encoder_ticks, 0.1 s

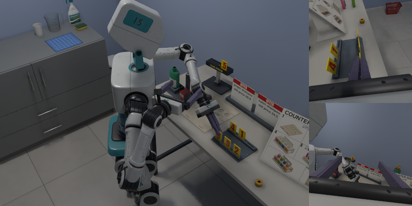R joints -18 61 85 135 -40 69 -10, 270 -250 480, 59 81 -7, 81 -59 4, 128. L joints 83 20 -102 105 -134 39 47, 477 -125 72, 38 -63 -68, -86 -52 0, 3. Torso joints 380. Base. Camera 115 -1384 1323, 1 78 -63, 100 -5 -4
1841,2737,3020,3586,1591,2829,1933,128,2995,2274,884,3245,528,2492,2584,3,380,0,0,2048

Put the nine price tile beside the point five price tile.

1841,2737,3020,3586,1591,2829,1933,128,2997,2274,885,3246,531,2494,2583,0,380,0,0,2048
